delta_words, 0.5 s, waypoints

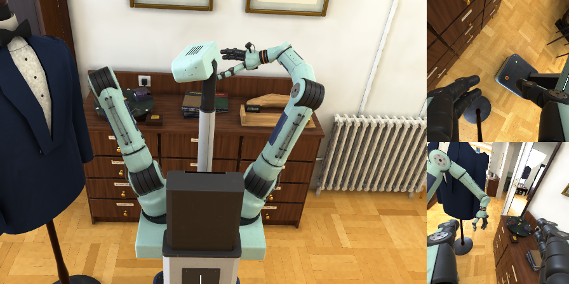R 82 736 1643, -92 34 20, 15 -17 97, 152, tips 0 -92 177, 15 90 178, -15 90 178. L -312 1166 1610, 40 91 -7, 59 -32 -74, 72, tips 0 48 177, 15 -46 178, -15 -46 178. Camera 2162, 3 58 82, 100 -5 0

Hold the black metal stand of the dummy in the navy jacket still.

R left 178 up 43 near 36 tipnear 1 ccw 3 tipleft 2t500500500i500500500m500500500 L left 95 down 153 near 52 tipnear 12 cw 2 tipleft 20 open 2t500501500i500498500m500498500
